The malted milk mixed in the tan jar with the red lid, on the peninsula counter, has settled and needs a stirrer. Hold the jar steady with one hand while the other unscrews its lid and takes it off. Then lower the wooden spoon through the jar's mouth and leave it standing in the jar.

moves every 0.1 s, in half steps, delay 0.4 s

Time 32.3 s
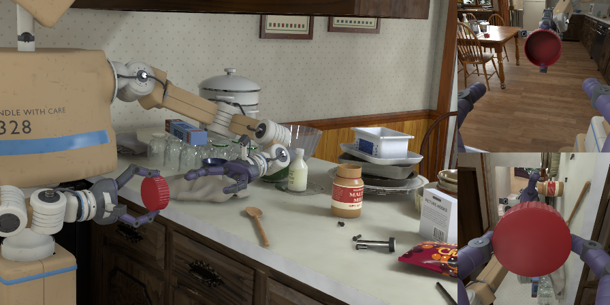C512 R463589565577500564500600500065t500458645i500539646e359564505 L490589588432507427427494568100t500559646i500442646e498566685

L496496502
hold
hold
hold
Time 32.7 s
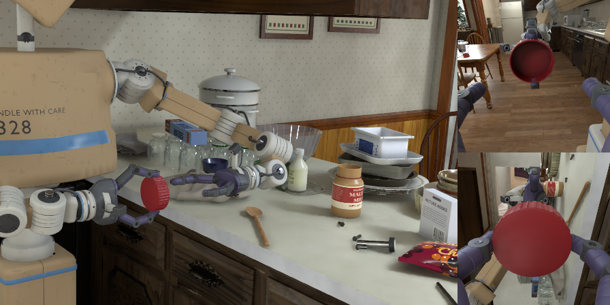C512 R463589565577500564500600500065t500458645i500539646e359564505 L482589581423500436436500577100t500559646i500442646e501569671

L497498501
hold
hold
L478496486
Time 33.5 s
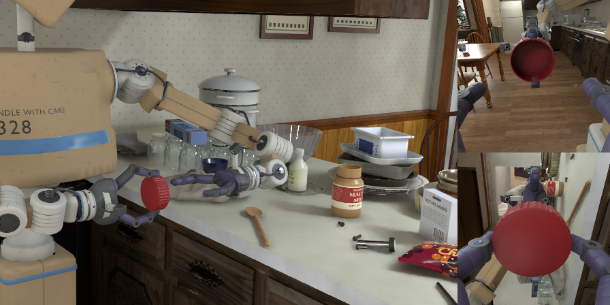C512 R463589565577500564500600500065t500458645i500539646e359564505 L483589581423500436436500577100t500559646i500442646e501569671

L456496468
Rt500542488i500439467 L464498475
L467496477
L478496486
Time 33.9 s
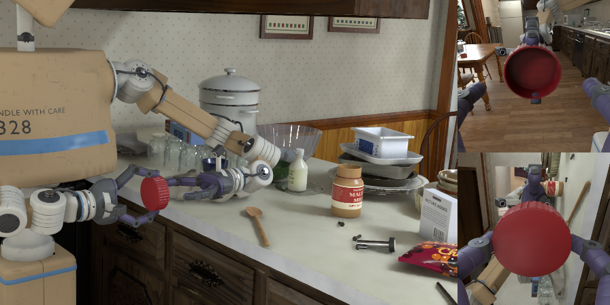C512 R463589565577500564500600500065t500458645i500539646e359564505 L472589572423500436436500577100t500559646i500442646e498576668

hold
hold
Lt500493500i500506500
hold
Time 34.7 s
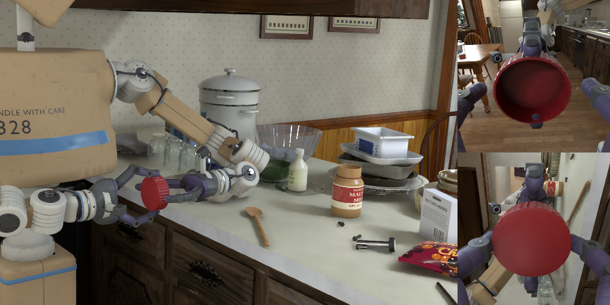C512 R463589565577500564500600500065t500458646i500539646e359564505 L465589566423500436436500577094t500555646i500445646e496581664

Lt500497500i500506500
Lt500496500i500506500
Lt500496500i500506500
Lt500496500i500501500
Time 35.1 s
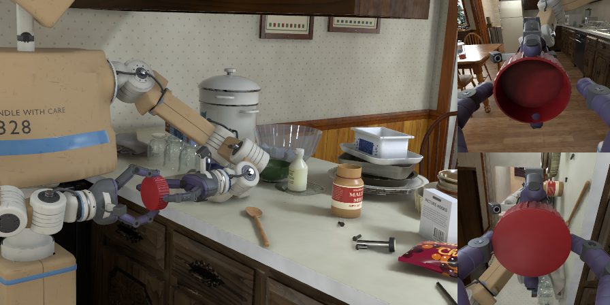C512 R463589565577500564500600500065t500458646i500539646e359564505 L465589566423500436436500577084t500553646i500452646e496581664

Lt500496500
hold
Lt500496500
Lt500495500
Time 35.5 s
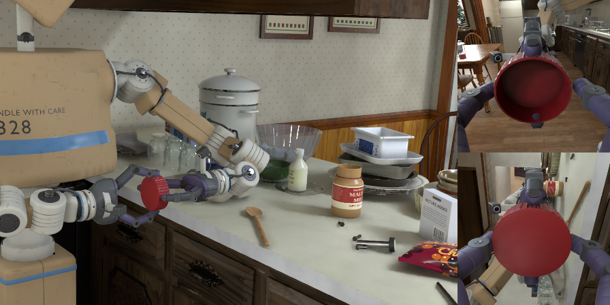C512 R463589565577500564500600500065t500458646i500539646e359564505 L465589566423500436436500577074t500548646i500456646e496581664

Lt500495500
Lt500500501
Lt500494500i500511500
Lt500488498i500521498
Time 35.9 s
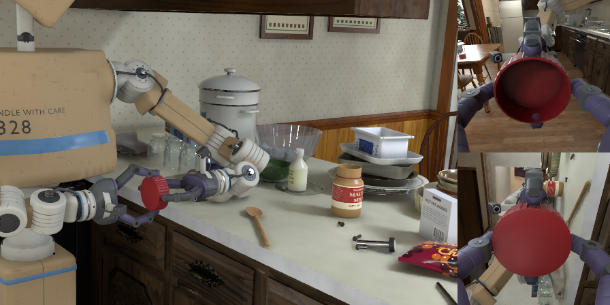C512 R463589565577500564500600500065t500458646i500539646e359564505 L465589566423500436436500577071t500544646i500456646e496581664

Lt500482497i500528496
hold
Lt500482497i500528495
hold
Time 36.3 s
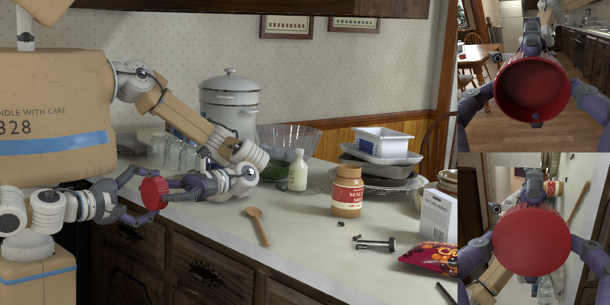C512 R463589565577500564500600500065t500458646i500539646e359564505 L465589566423500436436500577068t500542646i500457646e496581665

hold
Rt500522497i500464490
Rt500501500i500499500
Rt500498500i500502500
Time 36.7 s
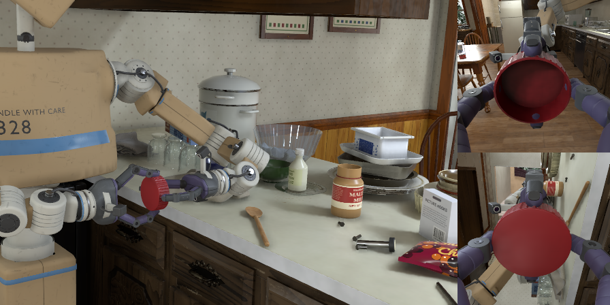C512 R463589565577500564500600500065t500458646i500539646e359564505 L465589566423500436436500577066t500541646i500458646e496581664

Rt500496500i500504500
Rt500491500i500511500
Rt500483500i500520500
Rt500489500i500515500
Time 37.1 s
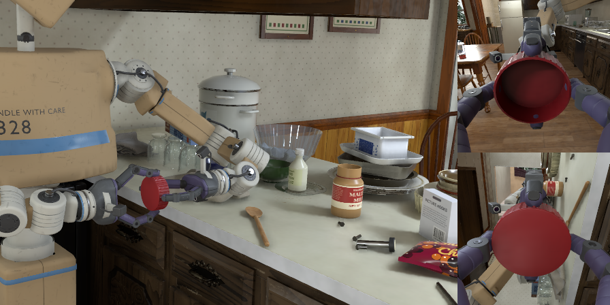C512 R463589565577500564500600500068t500456646i500540646e359564505 L465589566423500436436500577066t500541646i500458646e496581664

Rt500495500i500507500
Rt500501500
hold
hold
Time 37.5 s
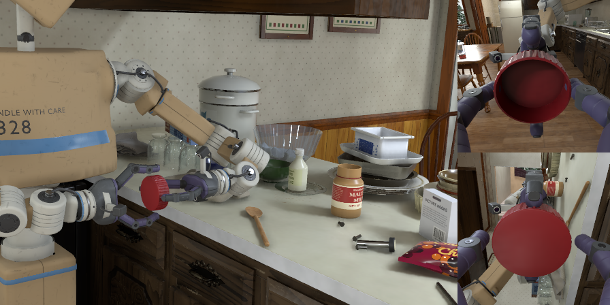C512 R463589565577500564500600500096t500442646i500555647e359564505 L465589566423500436436500577066t500541646i500458646e496581664

hold
hold
hold
R488496493
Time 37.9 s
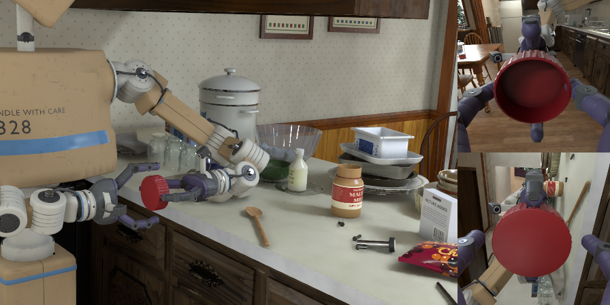C512 R463589565577500564500600500100t500442646i500558647e359564505 L465589566423500436436500577066t500541646i500458646e496581664

R474496481
R456498468
R442500457
R430504446e439486476 L502500501497500493500
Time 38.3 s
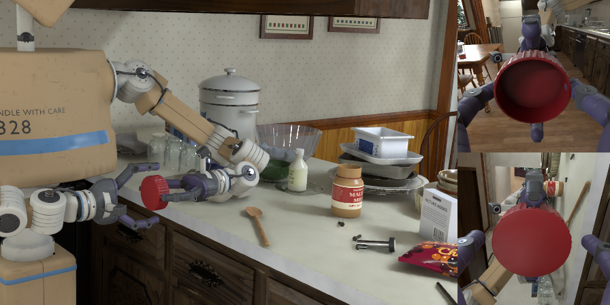C512 R463589565577500564500600500100t500442646i500558647e359564505 L465589566423500436436500577066t500541646i500458646e496581664

R422510439e434486477 L510504504495502482500
R420514435 L519508507491502469500
R424516440 L527512510490504456500
R431512447 L540518516485508441500
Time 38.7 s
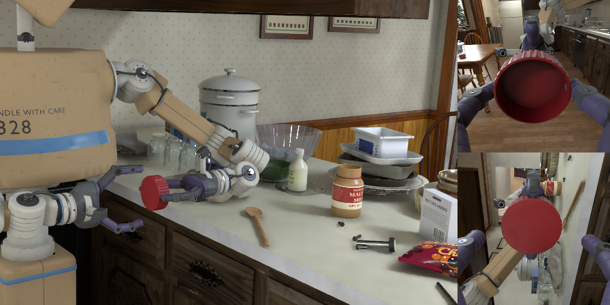C512 R454589557577500564500600500100t500442646i500558647e351563501 L465589566423500436436500577066t500541646i500458646e496581664

R446510461 L553526521484514431500
R465506473 L567530528484520424500
R486502489 L571532533484524424500
L577532539486530425500e526428478
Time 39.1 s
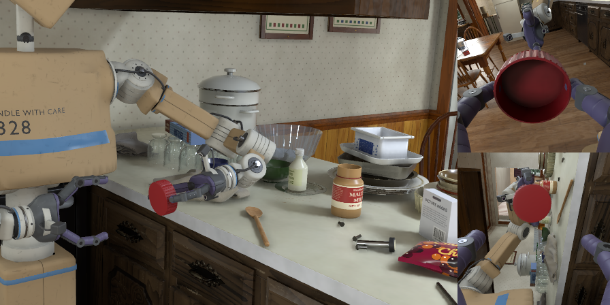C512 R436593543577500564500600500100t500442646i500558647e334560497 L471593568424519438443526578066t500541646i500458646e501572664

L584534543489538424500e522418473
L589532547492542426500e515418472
L590530549495542433500e512420474
L590526549497544437500e506428471
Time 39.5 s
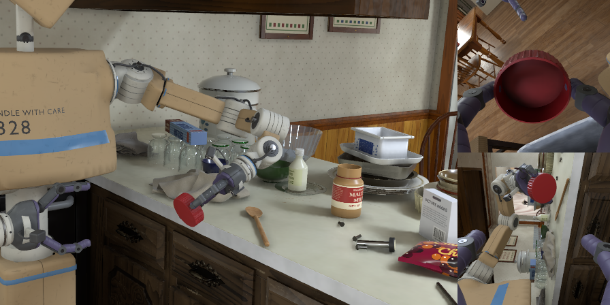C512 R432594539577500564500600500100t500442646i500558647e330559496 L485600574432548444474555579066t500541646i500458646e506562663

R496496502 L591524550501548442500e501436461
Re503500499 L590522552506548445500e499448457
L594518554507548448500e495458459
L592514553509550451500e492468452
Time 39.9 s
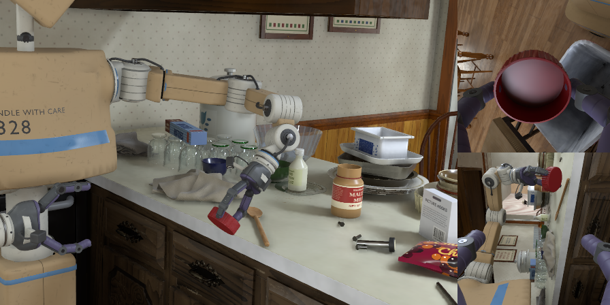C512 R432594539577500564500600500100t500442646i500558647e330559496 L507609586452578460534559574066t500541646i500458646e509541658

L592516553514552455500
L590510552515552457500
L583506548516548463500
L572508543517542468500
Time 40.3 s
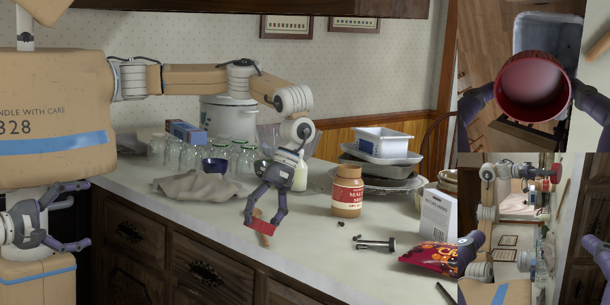C512 R432594540577500564500600500100t500442646i500558647e330559496 L528614599472593477575536556066t500541646i500458646e509533651

L555512532515534476500
L536520522511524483500
L518528509505512489500
L505532503502506494500
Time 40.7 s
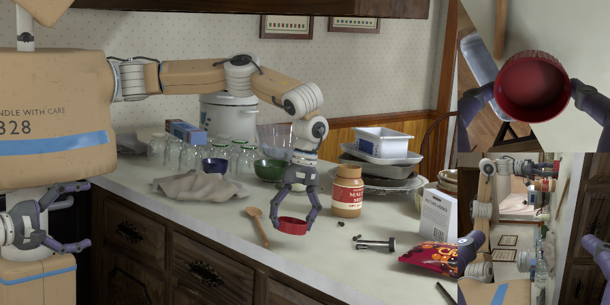C512 R432594540577500564500600500100t500442646i500558647e330559496 L545616609490599493594512531066t500541646i500458646e508530645

L499532502e499534487
L494524501
L494512501
hold
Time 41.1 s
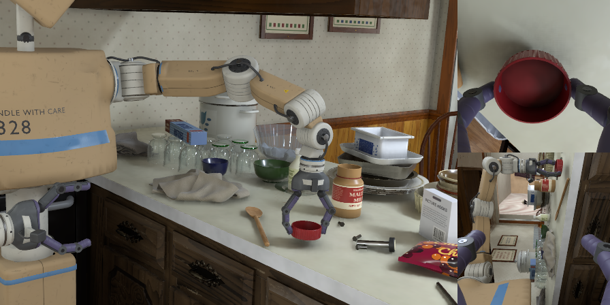C512 R432594539577500564500600500100t500442646i500558647e330559496 L552621613499600500598501518066t500541646i500458646e508532641

hold
hold
hold
hold
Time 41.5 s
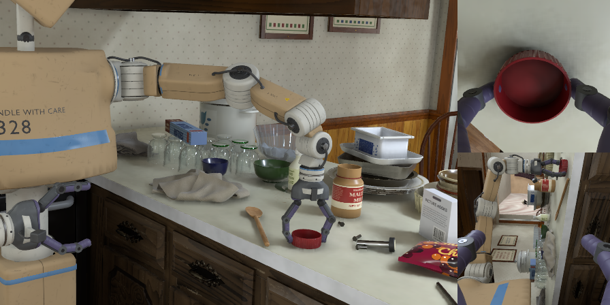C512 R432594539577500564500600500100t500442646i500558647e330559496 L553626613500600500599500517066t500541646i500458646e508537640

L493496503
hold
hold
hold
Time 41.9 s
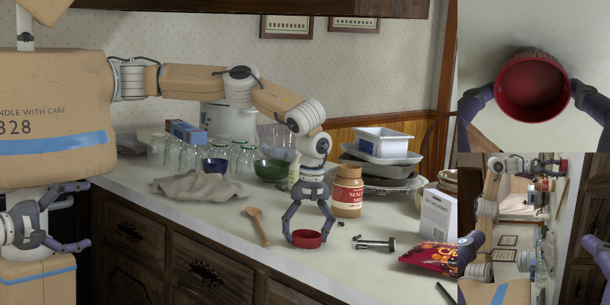C512 R432594540577500564500600500100t500442646i500558647e330559496 L553626613500600500599500517066t500541646i500458646e508537640

Lt500484498i500523496
Lt500496502i500511501
Lt500515504i500490504
Lt500528501i500477502
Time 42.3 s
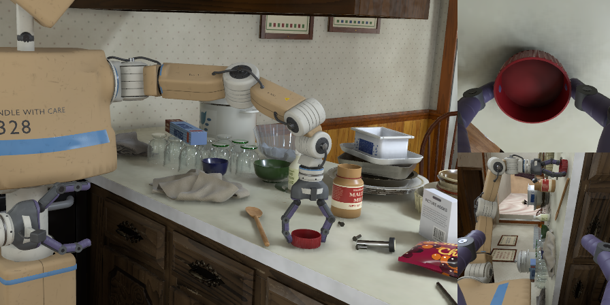C512 R432594540577500564500600500100t500442646i500558647e330559496 L552626613500600500599500517066t500541646i500458646e508537641

Lt500528498i500472499
Lt500519496
Li500488497
Lt500502499
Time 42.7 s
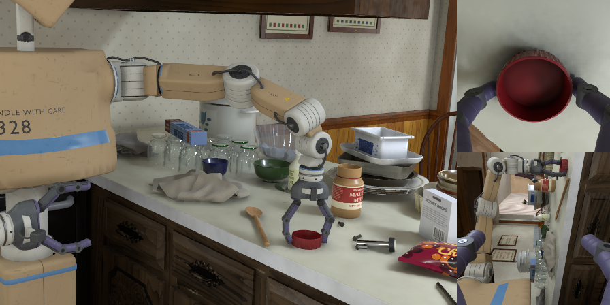C512 R432594540577500564500600500100t500442646i500558647e330559496 L552626613500600500599500517090t500556650i500449650e508537641

Lt500501500
L496492502t500497500i500502500
L496472502
L493450503i500502500
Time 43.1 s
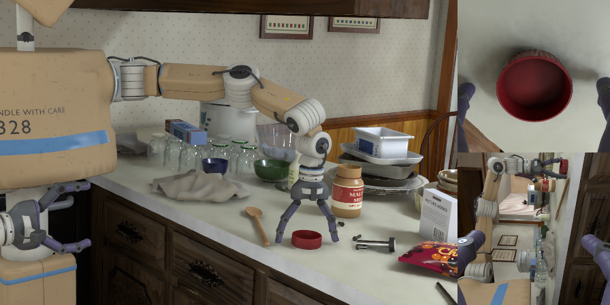C512 R432594540577500564500600500100t500442646i500558647e330559496 L552626613500600500599500517126t500574646i500428647e508537641

L481434512497500501500
L465434523493502500500t500495500i500505500
L441454541484504499500t500489500i500511500
L420478556478504498500t500489500i500511500
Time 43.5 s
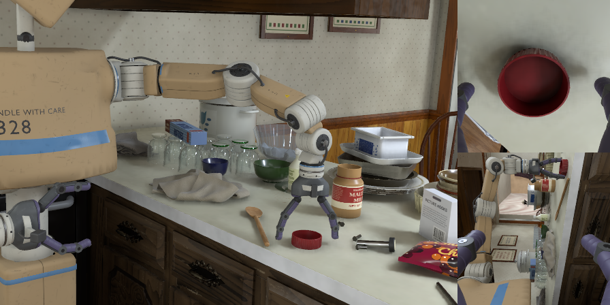C512 R432594539577500564500600500100t500442646i500558647e330559496 L553623613500600500599500517125t500571646i500430647e508536641

L413496563475504498500t500491499i500510499
L416508558475506498500t500494500i500510500
L426516546478504501500t500496500i500511500
L441516534483504501500t500495500i500512499
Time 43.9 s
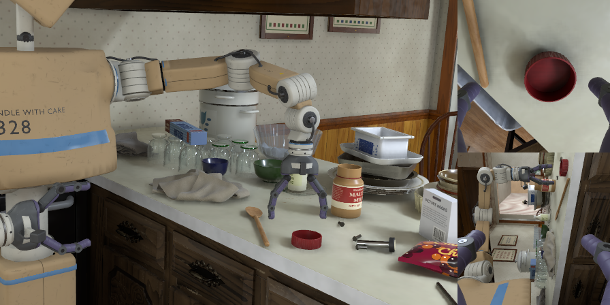C512 R432594540577500564500600500100t500442646i500558647e330559496 L542612620502599489599499515105t500561646i500440647e508529669

L466510521490502501500t500493500i500511495
Lt500492500i500512489
L494498501t500492498i500512485
Lt500492495i500511489
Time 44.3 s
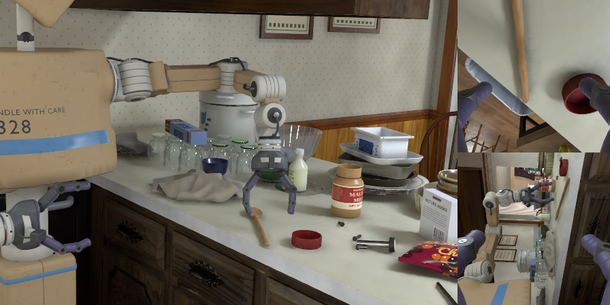C512 R432594540577500564500600500100t500442646i500558647e330559496 L527615630504597474599499512085t500554646i500452647e499537693

Lt500492492i500510494
Lt500491489i500508498
Lt500489489
L496506502t500491493
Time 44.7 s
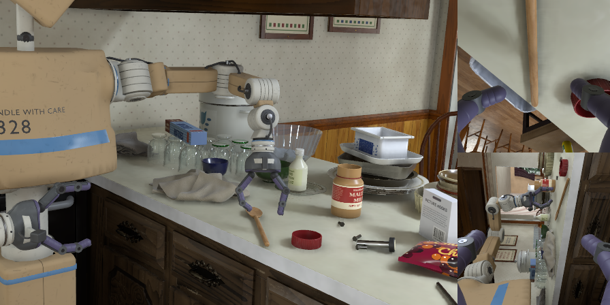C512 R432594539577500564500600500100t500442646i500558647e330559496 L525615631503596472599500512061t500545645i500467634e498538696

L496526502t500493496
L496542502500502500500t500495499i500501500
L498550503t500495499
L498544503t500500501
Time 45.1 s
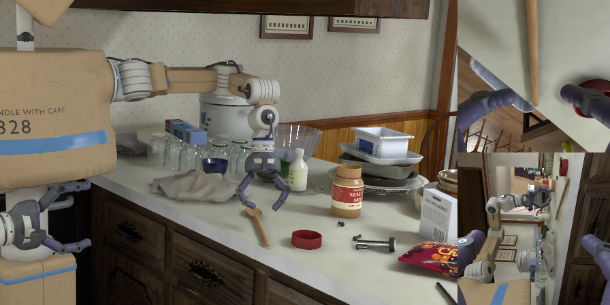C512 R432594540577500564500600500100t500442646i500558647e330559496 L525615631503596472599500512039t500532632i500476631e498538696

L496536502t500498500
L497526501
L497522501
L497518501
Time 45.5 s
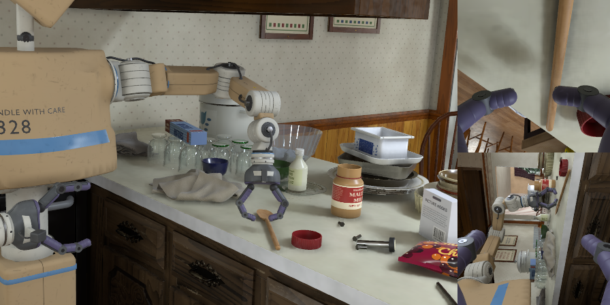C512 R432594540577500564500600500100t500442646i500558647e330559496 L525625631502596473599501511031t500525630i500477630e498539695

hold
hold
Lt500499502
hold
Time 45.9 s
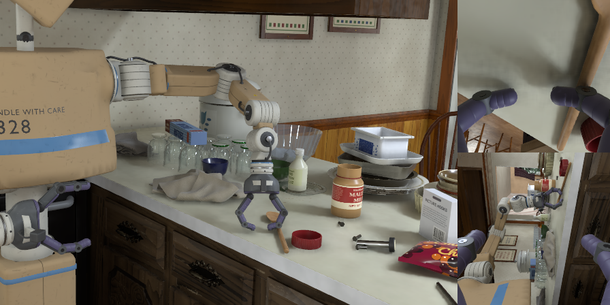C512 R432594540577500564500600500100t500442646i500558647e330559496 L525630631505596472599499511030t500524629i500477630e499540694

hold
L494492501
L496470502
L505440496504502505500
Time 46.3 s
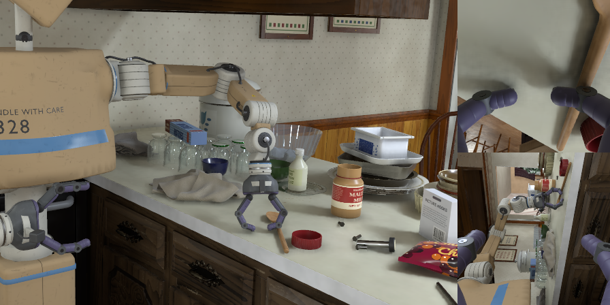C512 R432594539577500564500600500100t500442646i500558647e330559496 L526630631506596473599497511030t500524629i500477630e499540694

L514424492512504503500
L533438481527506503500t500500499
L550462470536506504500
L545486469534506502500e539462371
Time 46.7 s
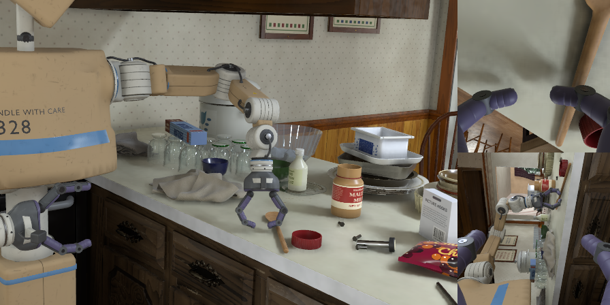C512 R433594539577500564500600500100t500442646i500558647e330559496 L526625631504596474599499511029t500523631i500477630e499539694

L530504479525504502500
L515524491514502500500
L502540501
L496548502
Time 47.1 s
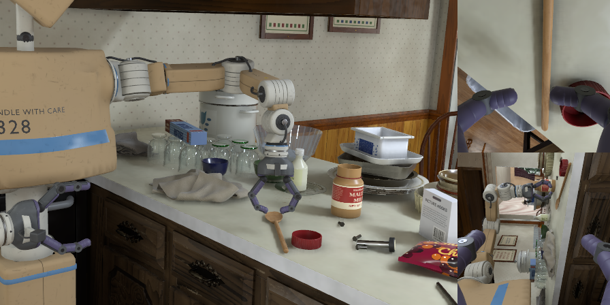C512 R432594539577500564500600500100t500442646i500558647e330559496 L534617627500600491600500507029t500523630i500477630e505534680

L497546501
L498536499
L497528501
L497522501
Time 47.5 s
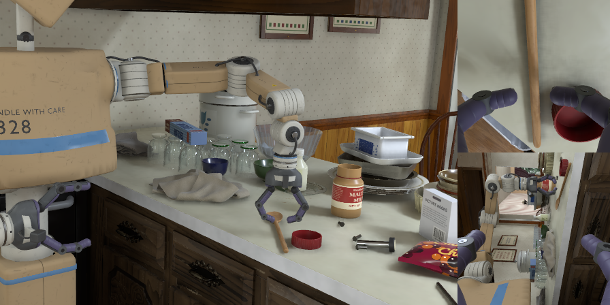C512 R432594540577500564500600500100t500442646i500558647e330559496 L537624626499600500600501506029t500523630i500477630e508533667

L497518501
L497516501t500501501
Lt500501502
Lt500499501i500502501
